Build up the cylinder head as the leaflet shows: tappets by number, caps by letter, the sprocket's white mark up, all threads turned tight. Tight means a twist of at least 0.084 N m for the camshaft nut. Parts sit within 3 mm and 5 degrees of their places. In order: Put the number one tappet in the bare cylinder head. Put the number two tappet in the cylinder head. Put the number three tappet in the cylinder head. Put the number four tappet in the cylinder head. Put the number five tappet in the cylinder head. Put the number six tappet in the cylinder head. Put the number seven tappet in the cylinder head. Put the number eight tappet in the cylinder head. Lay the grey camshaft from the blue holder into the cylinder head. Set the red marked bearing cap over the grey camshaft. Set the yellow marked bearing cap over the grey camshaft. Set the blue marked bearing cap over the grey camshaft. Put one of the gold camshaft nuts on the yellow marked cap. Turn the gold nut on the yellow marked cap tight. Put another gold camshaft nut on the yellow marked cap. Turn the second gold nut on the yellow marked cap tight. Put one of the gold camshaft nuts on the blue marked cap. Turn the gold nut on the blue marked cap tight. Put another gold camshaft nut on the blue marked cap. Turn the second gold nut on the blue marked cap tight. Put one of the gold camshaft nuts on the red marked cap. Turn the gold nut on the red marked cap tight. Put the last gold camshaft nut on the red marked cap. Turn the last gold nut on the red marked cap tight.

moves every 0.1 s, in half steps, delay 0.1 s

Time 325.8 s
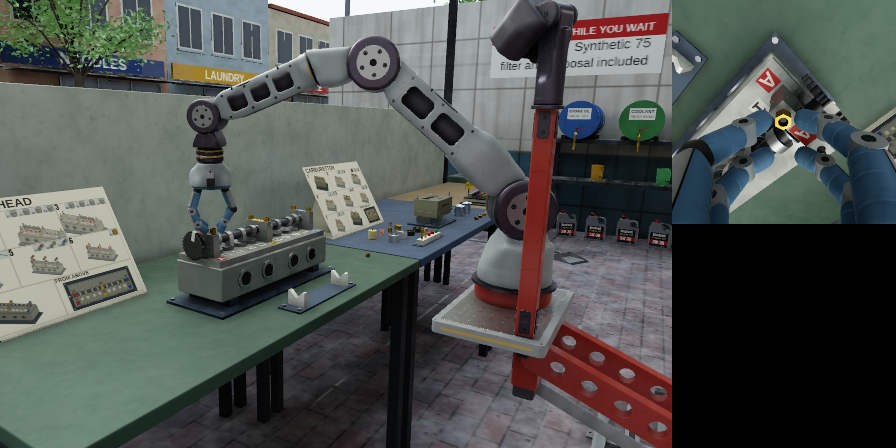C512 R428562536498600507405500468014t519485646i518515647m482515647r482485646e520472520

Rt500505500i500495500m500495500r500504500
Rt499500500i500499500r500504500
Rt500503499i500495498m500496499r500503499
Rt500506497i500490496m500492497r500507497
Rt500507497i500489496m500492496r500507497
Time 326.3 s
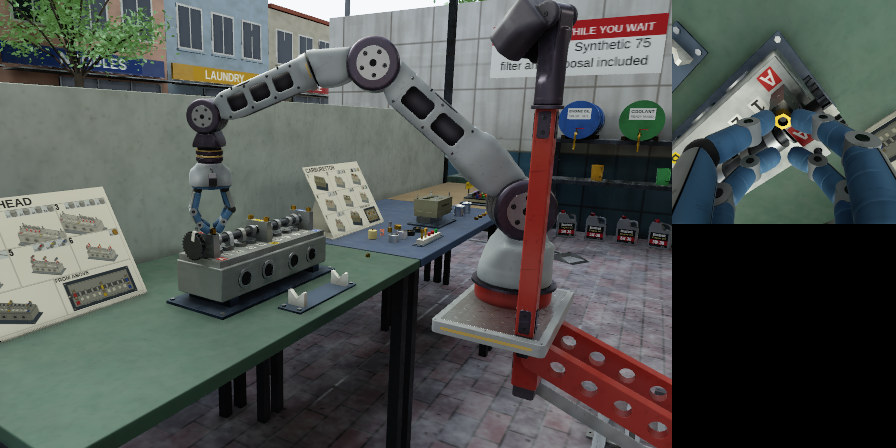C512 R428562536498600507405500468010t519487647i518512647m482509646r482490645e520472520

R504500500500524500500t500508497i500489496m500493497r500507497
R510500501500570500500
R516500500500608500500
R518500498500622500500r500504499
R517500494500624500500
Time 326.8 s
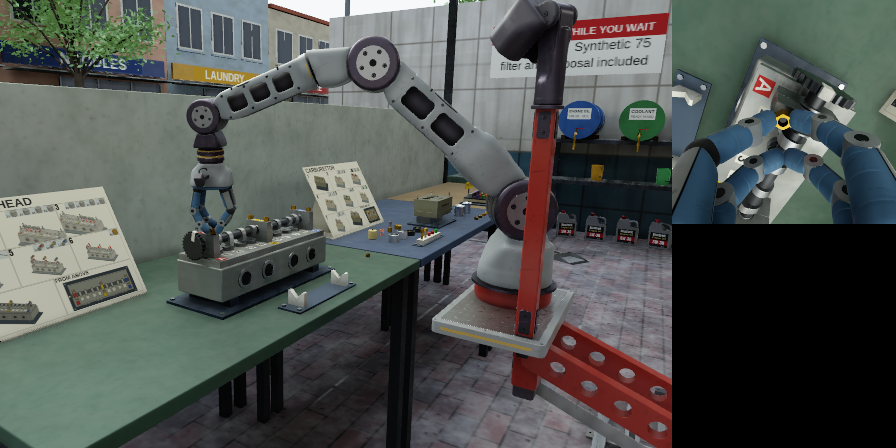C512 R431562536502600507404500529009t518487646i518512647m482506644r482493644e520472520

R515500490500624500500
R513500487500626500500
R508500485500626500500
R506500483500624500500
R502500482500624500500
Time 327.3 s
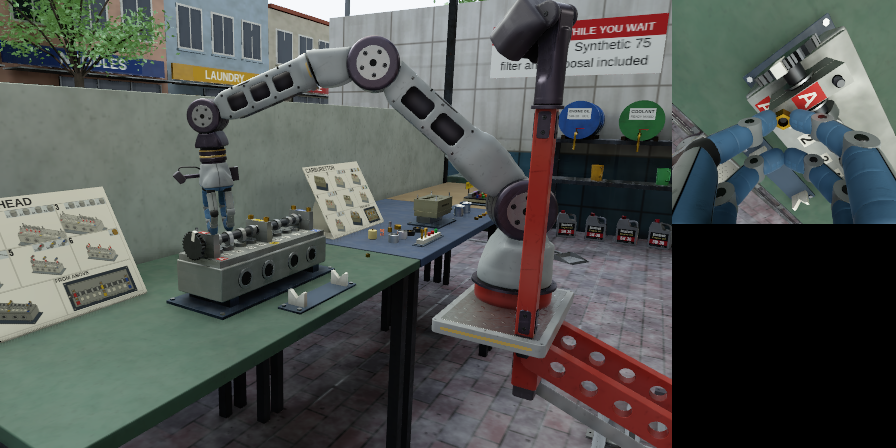C512 R434562533507600501480500598008t518488646i518512647m482506644r482493644e520472520

R498500482500624500500
R494500483500624500500
R490500485500624500500
R489500487500624500500
R485502490500624500500
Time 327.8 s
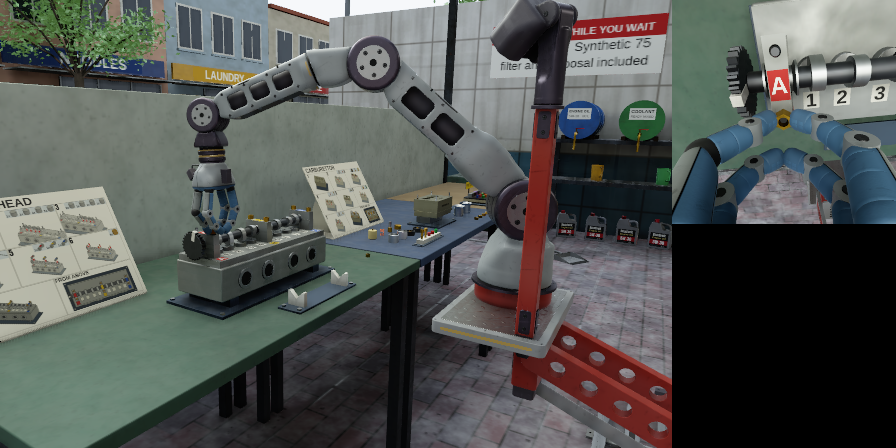C512 R432562528504600494576500565008t518488646i518512647m482506644r482493644e520472520

R483500492502624500500
R485500496500600500500
R492500499500554500500
hold
hold
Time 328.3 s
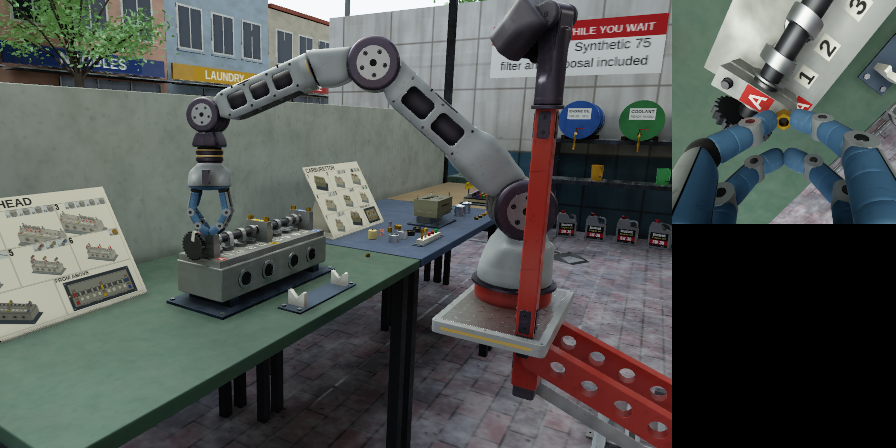C512 R430562527500600493600500504008t518488646i518512647m482506644r482493644e520472520

hold
R506500501500452500500t500503499i500494498m500498499r500502499
R512500503500406500500t500501500i500499500m500499500r500501500
R515500506500380500500t500499500i500501500m500501500r500499500
R513500511500380500500m500501500r500499500
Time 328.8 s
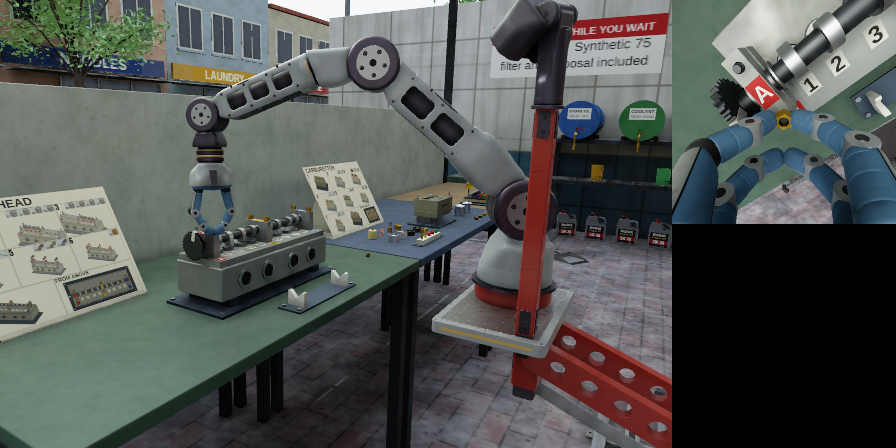C512 R432562528503600494586500552011t518487647i518514647m482507645r482492645e520472520

R511502513498378500500t500499500i500500499m500501500r500499500
R510500515498378500500t500499500i500500499m500502500r500498500
R506500515500378500500t500496499i500504499m500504500r500496500
R504500516500380500500t500496499i500504500
R500502516500378500500i500503500m500505500r500495500
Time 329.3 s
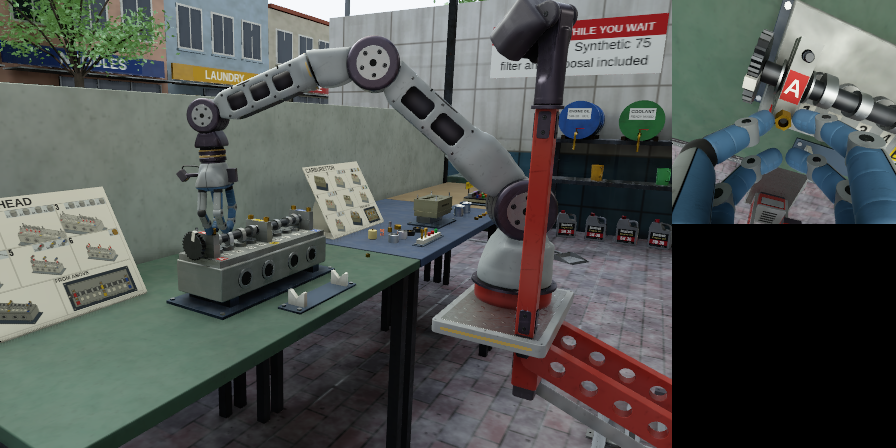C512 R434562532507600500498500600018t518483646i518517647m482510645r482489645e520472520

R496500517500378500500t500500501m500506501r500495501
R492500515500378500500
R487500511500380500500i500499500m500504501r500497501
R487500509500378500500r500498501
R485500508500378500500
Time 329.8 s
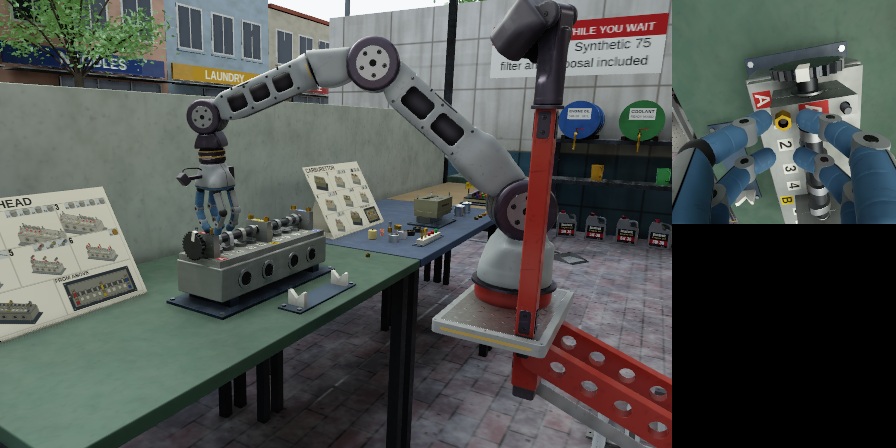C512 R432562535503600506412500548019t518483647i518518647m482516646r482484646e520472520

R482500504500378500500m500501501
R482500502500380500500
R483500496500378500500
R485500494500378500500r500499500
R487500489500378500500
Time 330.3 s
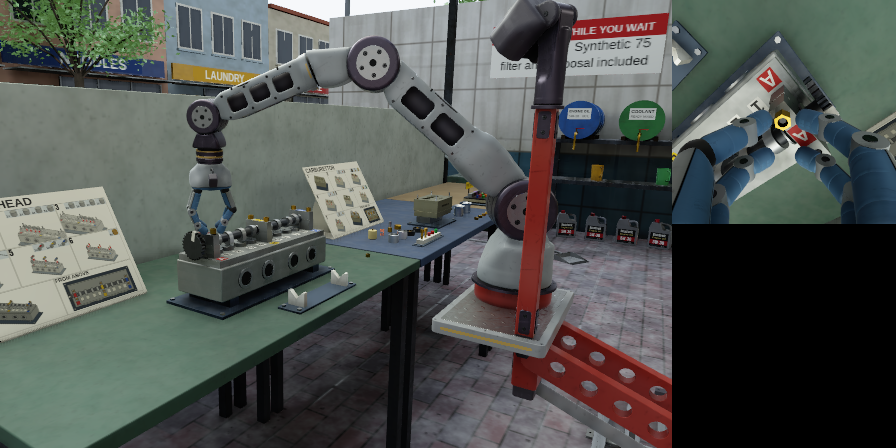C512 R427562535496600506415500448019t518483647i518518647m482517647r482483646e520472520

R489500489500386500500t500503500i500498500m500498500r500501501
R493500493500426500500t500506500i500495500m500495500r500504501
R498500496500468500500t500506500i500495500m500495500r500505500
R500500500t500501500i500495500m500495500r500506500
Rt500504499i500497499m500497499r500504499
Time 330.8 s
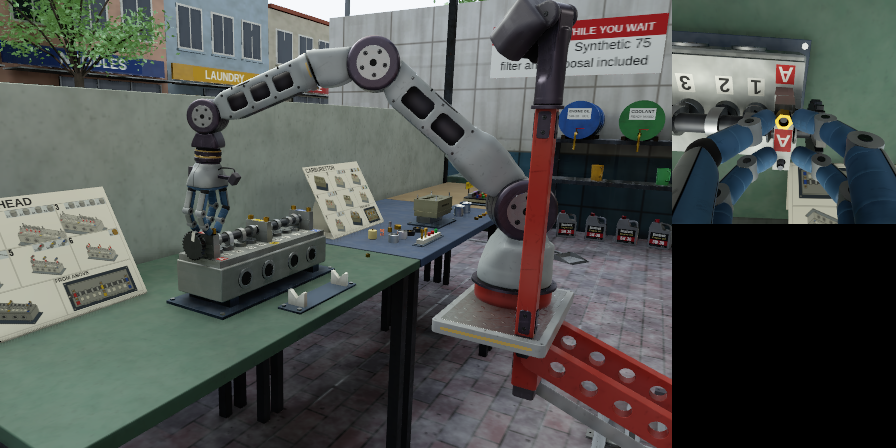C512 R426562534493600504454500411012t518486648i518514647m482513647r482487647e520472520

Rt500507497i500492497m500494497r500507497
R500500500500508500500t500509496i500490496m500492496r500508496
R505500506500548500500
R507500509500590500500t500509496i500489496m500495498r500505498
R511500511500616500500t500509497
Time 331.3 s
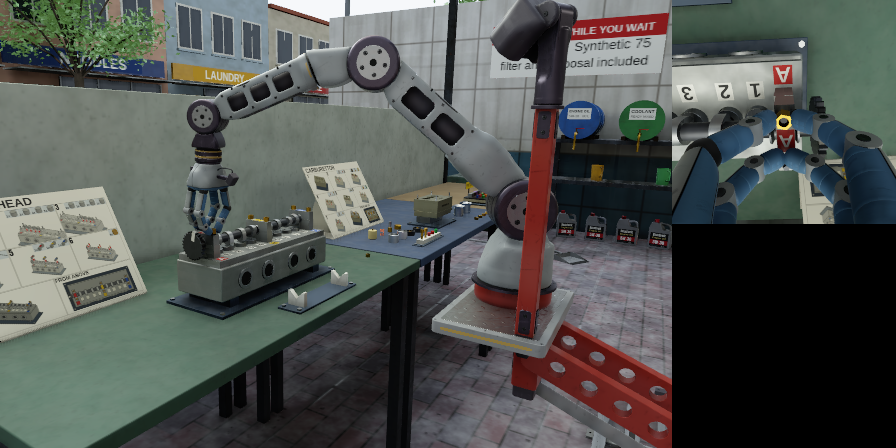C512 R426562535495600505430500429009t518488647i518513647m482507644r482493644e520472520

R515500508500620500500
R517500504500622500500
R516500500500622500500
R516500496500622500500
R515500494500622500500
